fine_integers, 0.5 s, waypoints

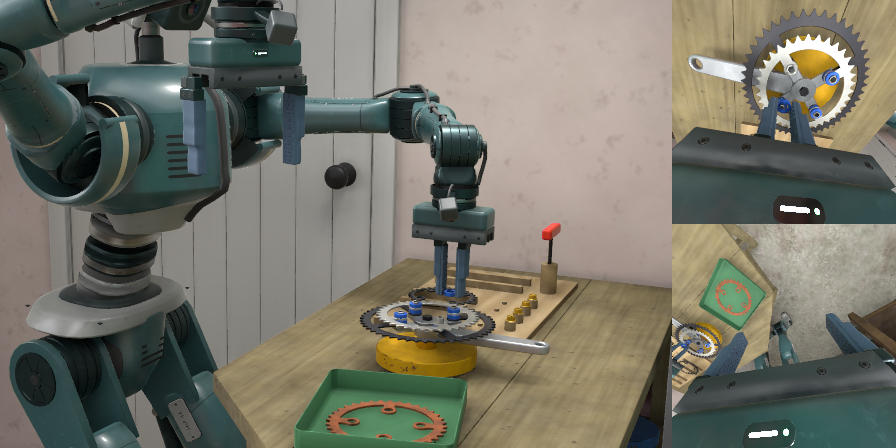R 436 -400 1206, 0 1 -100, -39 -92 0, 110. L 509 62 967, 0 0 -100, -100 0 0, 18. Base. Camera 945 -1261 1339, -42 89 -20, 90 43 1
43576,-39993,120609,-30751,6179,76,11000,50887,6214,96659,22207,-22213,-23,1808,0,0,0

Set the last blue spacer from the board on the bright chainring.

43577,-39997,120566,-30747,6180,88,11000,50911,1402,96014,22203,-22213,45,1257,1,-2,-1
